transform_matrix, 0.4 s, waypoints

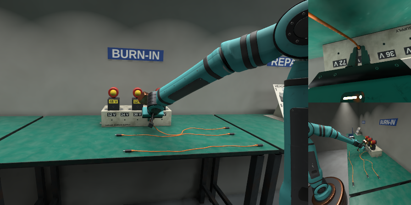R 668 405 855, 78 11 -61, -14 99 0, 11. Camera -256 401 1132, 98 -2 -19, -1 -100 3
matrix: -0.605 -0.143 0.783 0.668 -0.085 0.990 0.115 0.405 -0.791 0.003 -0.611 0.855; gripper: 0.011

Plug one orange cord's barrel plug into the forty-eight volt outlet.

matrix: -0.607 -0.134 0.783 0.667 -0.080 0.991 0.108 0.405 -0.791 0.002 -0.612 0.855; gripper: 0.025
